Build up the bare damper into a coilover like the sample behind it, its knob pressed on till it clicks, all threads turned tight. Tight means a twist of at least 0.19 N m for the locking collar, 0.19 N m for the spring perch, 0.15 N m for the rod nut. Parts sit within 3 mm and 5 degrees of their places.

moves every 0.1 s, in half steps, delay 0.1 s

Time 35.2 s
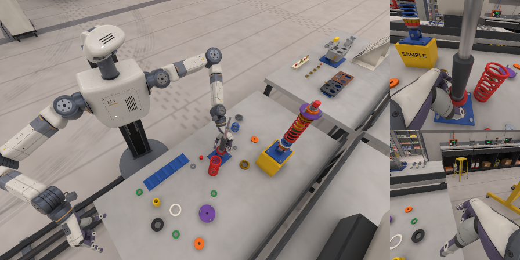C553 R416700276559580511519500402072t515488623i515606624m506543574r490540566l479539560e307671329 L545727386471577443411500545044t515494625i515413625m506457574r490460566l478460559e529650495

L498500500500480500500
L498500502500480500500
L496500501500472500500
L496500501500448500500
L490500500500424500500i500501500
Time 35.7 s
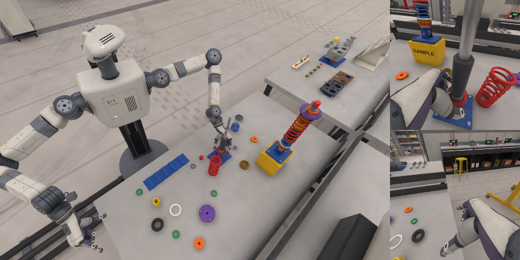C553 R416700276559580511519500402072t515488623i515606624m506543574r490540566l479539560e307671329 L545727386480577439405500530044t515494625i515413625m506457574r490460566l478460559e530651495

L488500499500410500500t500496500i500505500
L488500497500406500500
L488502497500408500500i500505500
L491502496502420500500t500497500i500505500
L491502496502432500500t500497500i500505500
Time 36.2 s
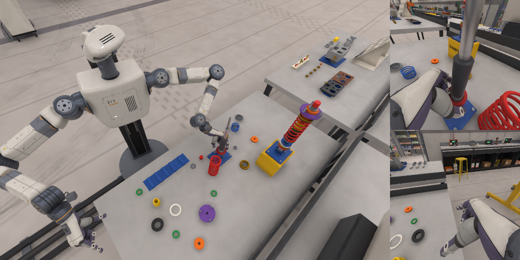C553 R416700276559580511519500402072t515488623i515606624m506543574r490540566l479539560e307671329 L544727386524576440408500462038t515490625i515418625m506457574r490460566l478460559e535671480

L495500497502460500500t500497500i499500500
L496502499502486500500t500501500i500501500
L502502502500518500500t500495499i500508499m500500499r500500499
L505502503500546500500t501490499i501513499m500500497r500500497l501500498
L509500504500570500500t501487499i501516498
